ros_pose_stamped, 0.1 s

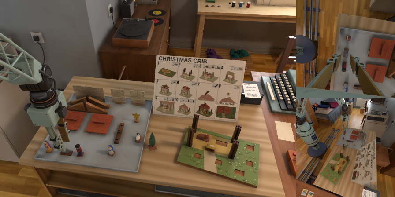R 738 184 87, 0 0 -100, 100 1 0, 38. Base. Camera 185 -286 888, 73 13 -67, 16 -99 -2
pose: {position: {x: 0.7384, y: 0.1840, z: 0.0870}, orientation: {x: 0.704, y: 0.710, z: 0.000, w: 0.002}}
gripper: {position: 0.0385}
base: {forward: 0.0000, left: 0.0000, turn_left: 0.000}

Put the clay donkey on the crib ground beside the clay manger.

pose: {position: {x: 0.7392, y: 0.1847, z: 0.0766}, orientation: {x: 0.704, y: 0.710, z: 0.000, w: 0.002}}
base: {forward: 0.0000, left: -0.0001, turn_left: 0.000}
